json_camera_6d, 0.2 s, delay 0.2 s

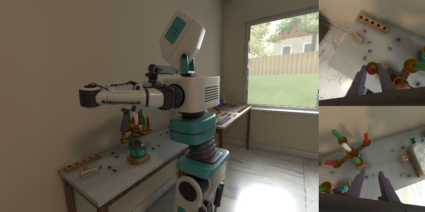R -63 -26 1261, -9 90 43, 91 -10 41, 41. L -217 136 987, -26 95 17, 5 -16 99, 33. Base. Camera 528, -4 -99 -16
{"right": {"position": [-0.063, -0.026, 1.261], "rotation": [-0.408, -0.427, 0.807, 0.908, -0.102, 0.406], "gripper": 0.041}, "left": {"position": [-0.217, 0.136, 0.987], "rotation": [-0.964, -0.267, 0.005, 0.051, -0.163, 0.985], "gripper": 0.033}, "base": [0.000, 0.000, 0.000]}

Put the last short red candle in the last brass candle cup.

{"right": {"position": [-0.026, -0.028, 1.264], "rotation": [-0.409, -0.426, 0.807, 0.908, -0.103, 0.405], "gripper": 0.070}, "left": {"position": [-0.219, 0.092, 0.979], "rotation": [-0.964, -0.267, 0.001, 0.047, -0.164, 0.985], "gripper": 0.033}, "base": [0.000, 0.000, 0.000]}
